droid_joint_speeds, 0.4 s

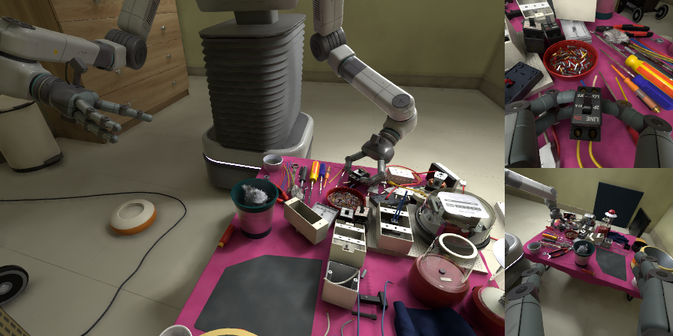R joints 59 13 -18 82 86 -93 2, 699 -53 549, -18 89 -41, 93 29 21, 126, tips 0 -75 146, 12 74 147, -12 74 147. L joints -1 -1 41 99 74 -71 -6, 378 426 280, 62 -46 -63, -59 -81 1, 26, tips 0 21 129, 12 -22 132, -12 -22 130. Torso joints 9. Camera 1080 348 750, -79 -29 -55, -32 95 -4

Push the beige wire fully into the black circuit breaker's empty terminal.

[0.00, 0.00, 0.00, 0.00, 0.00, 0.00, 0.00, 0.00, 0.000, 0.000, 0.000, 0.000, 0.000, 0.000, 0.000, 0.000, 0.000, 0.00, 0.00, 0.00, 0.00, 0.00, 0.00, 0.00, 0.76, 0.000, 0.044, 0.027, 0.000, -0.030, 0.009, 0.000, -0.035, 0.013, 0.000]
